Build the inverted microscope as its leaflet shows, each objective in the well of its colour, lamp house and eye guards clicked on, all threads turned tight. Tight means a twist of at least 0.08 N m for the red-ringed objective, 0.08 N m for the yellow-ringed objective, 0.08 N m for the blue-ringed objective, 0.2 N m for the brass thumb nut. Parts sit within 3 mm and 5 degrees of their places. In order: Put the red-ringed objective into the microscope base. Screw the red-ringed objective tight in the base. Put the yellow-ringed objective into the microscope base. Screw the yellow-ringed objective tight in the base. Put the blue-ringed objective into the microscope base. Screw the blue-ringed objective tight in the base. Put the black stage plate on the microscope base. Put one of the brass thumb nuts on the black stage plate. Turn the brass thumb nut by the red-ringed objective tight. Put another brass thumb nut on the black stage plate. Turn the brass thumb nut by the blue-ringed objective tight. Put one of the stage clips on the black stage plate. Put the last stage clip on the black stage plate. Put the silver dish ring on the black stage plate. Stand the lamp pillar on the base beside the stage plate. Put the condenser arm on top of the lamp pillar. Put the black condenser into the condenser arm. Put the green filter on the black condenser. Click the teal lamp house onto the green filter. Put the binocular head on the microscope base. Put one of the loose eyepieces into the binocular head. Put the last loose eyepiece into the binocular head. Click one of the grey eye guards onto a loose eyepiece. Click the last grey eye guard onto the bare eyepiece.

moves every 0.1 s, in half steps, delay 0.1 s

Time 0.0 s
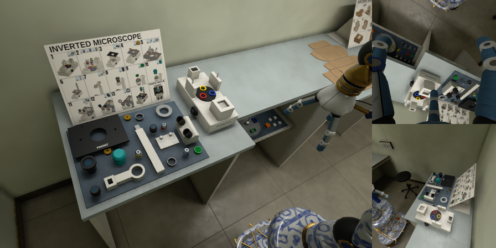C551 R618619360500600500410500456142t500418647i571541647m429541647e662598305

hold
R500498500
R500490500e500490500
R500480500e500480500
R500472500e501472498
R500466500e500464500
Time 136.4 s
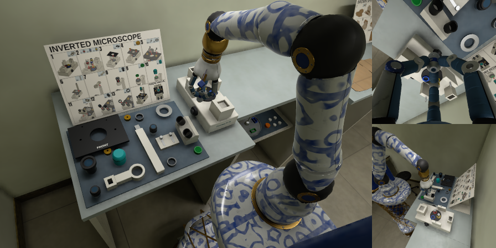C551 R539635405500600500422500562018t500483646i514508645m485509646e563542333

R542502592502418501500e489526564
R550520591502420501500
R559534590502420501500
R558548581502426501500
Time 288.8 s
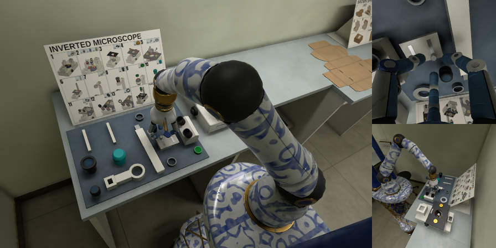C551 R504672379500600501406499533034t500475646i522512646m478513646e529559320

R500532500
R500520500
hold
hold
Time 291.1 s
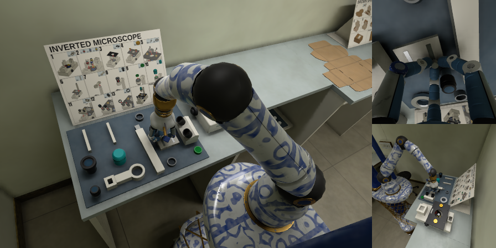C551 R504678379500600501406499533008t500489645i512507644m491506645e527561322

Rt500507497i494497498m509493494
R500498500i494496497m510492494
R500496500i493496497
R500492500t500508496
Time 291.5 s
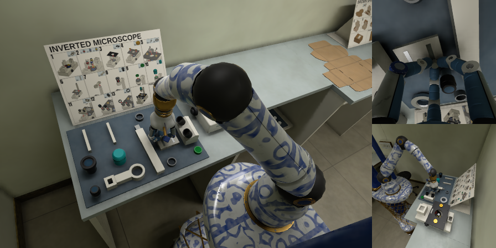C551 R504678379500600501406499533008t500488645i513507644m491506645e527561322

R500490500
R500488500
R500474500e506490487
R501452498e516480481
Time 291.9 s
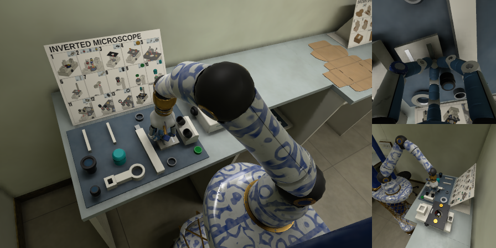C551 R504675379500600501406499533008t500488645i512507644m491505646e528559320

R504424506m509492494e528470483
R509398522500498500500i492496496m510491493e539462488
R519402549t500510495i490495495m511490492
R531426584t500512493i489494493m513489490
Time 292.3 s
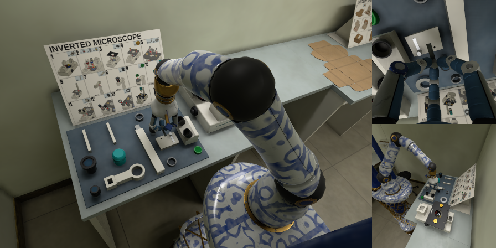C551 R505657382499600501405499532008t500488645i512507644m491505646e536552319

R540452610t500513493i489493493m514489489
R544470621
R544478621500498500500m514489490e493534583
R546480622e496540587
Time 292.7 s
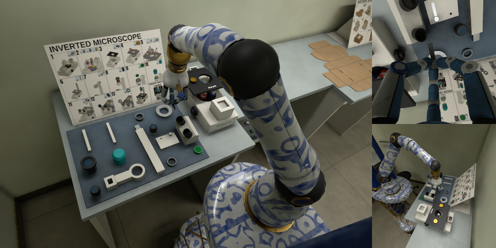C551 R515647406500600500405499532007t500488645i511507643m491504645e536556335

R546480622
R546480622
R542482616
R539488608
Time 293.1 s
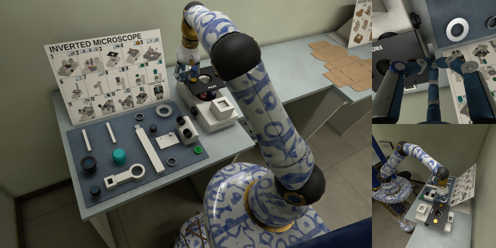C551 R524643430500600500405500531007t500488645i511507643m491504645e538564351

R529500583
R517518548
R507522521
Rt500510495i493494496m511490493
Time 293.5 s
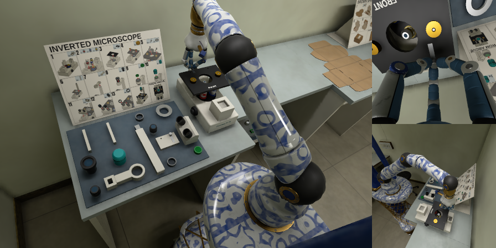C551 R531644448500600500405500531007t500488645i511507643m491504645e544575369

Rt500508496i496495497m508492494
hold
hold
R500500500
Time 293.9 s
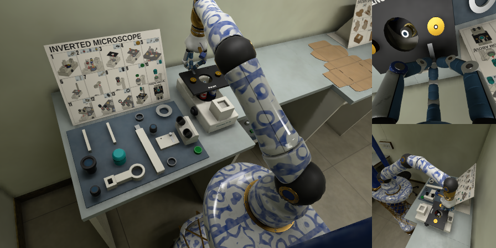C551 R531645449500600500405499531008t500488646i512506644m491504645e543575368

hold
R500502500500496500500
R500506500498490499500
R500510500498490499500
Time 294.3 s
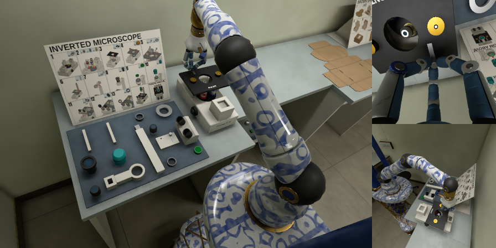C551 R531645449500600500405499530008t500488646i512506643m491504645e543575368

R502514501
R502514501
R500514500t499510495
R500512500
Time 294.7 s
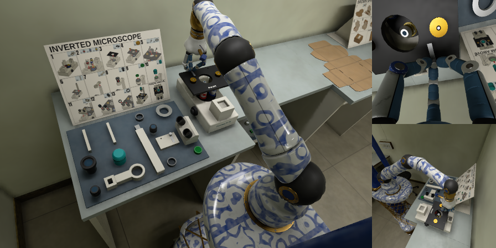C551 R531648449500600500403500526008t500488646i512506643m491504645e543576369

R500508500
R501506498
hold
hold
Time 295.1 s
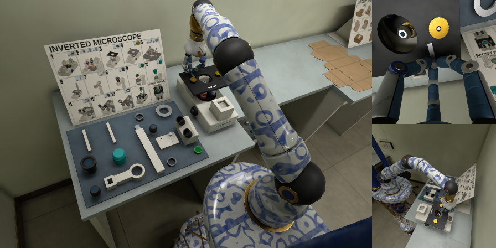C551 R531650449500600500403500526008t500488645i512506643m490504645e543577369

Rt499508496i496496498m507493496
Rt500503499i499499500m502498499
Rt500499500i501500500m499500500
Ri501500500m499501500
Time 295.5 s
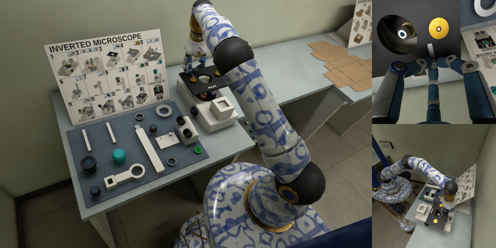C551 R531650449500600500403500526009t500488646i512507644m490505646e543577369

Rt500498500i502501500m499501500
Rt500497500i502501500m498501500
Rt500494500i505503500m494503499
Rt500494501i506503502m492505500
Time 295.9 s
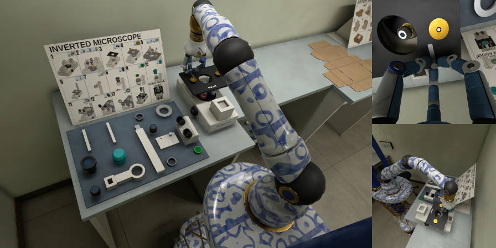C551 R531650449500600500403500526014t500485646i514508644m488506646e543577369

Rt500495500m494504500
Rt500497500i502501502
R500494500t500498500m499501501
R500474500e498500499
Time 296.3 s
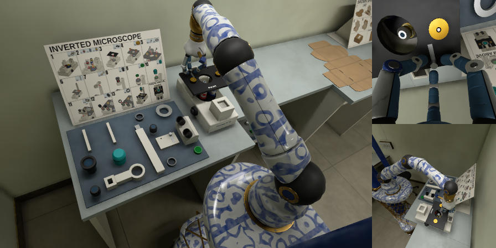C551 R531650449500600500403500526027t500479646i519511646m481510646e543576369

R502458501
R500470500
hold
hold
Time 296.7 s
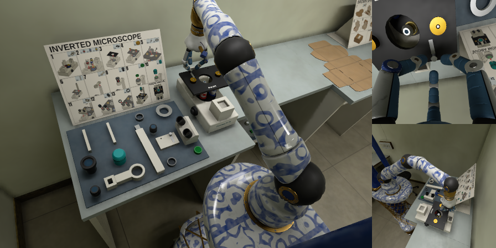C551 R531644449500600500403500526027t500478646i519510646m481511647e544576369

hold
R493490477501498498500t500502501i498500501m503499500
R487482449499496497500t500504501i497498501m504498500
R478484416499494497500t500504500i496498500m504498500
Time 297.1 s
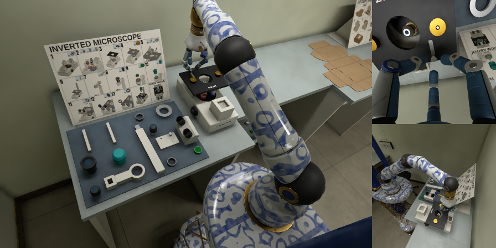C551 R530643447500600500403500525027t500479646i519510646m481510647e543574367

R473492394500492496500t500505498i494496497m507496497
R468496382499492493500t500513494i483491491m517490491
R467498380499492493500t500501500i499500500m501500500e485450402
R469500381498490495500m496502502e493456403
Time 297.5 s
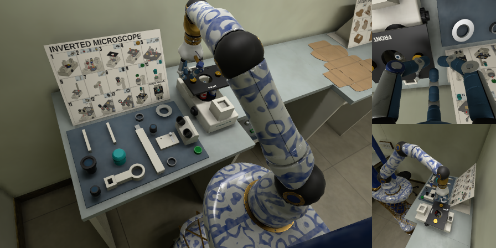C551 R523641422504600500402504519003t500489644i508505643m493504643e538558342

R469500381498490495500m492505504e503460411
R469506381497490492500t500497501i504502502e509466418
R471518386497490492500e509476427
R474548406496490494500e494494448
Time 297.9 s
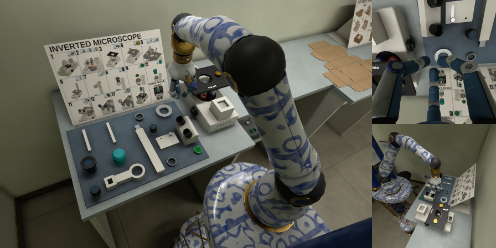C551 R517641399507600500401507513016t500484646i514508646m486508646e539551327

R481578429496490494500e476514471
R489592463498492495500e465528494
R496588489e463534513
R501570498498498499500e470530517
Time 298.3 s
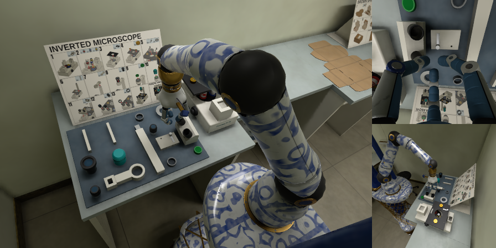C551 R513659383512599500401512505017t500483646i514508646m486508646e532555321

R502548501
R500524500
R500508500
hold
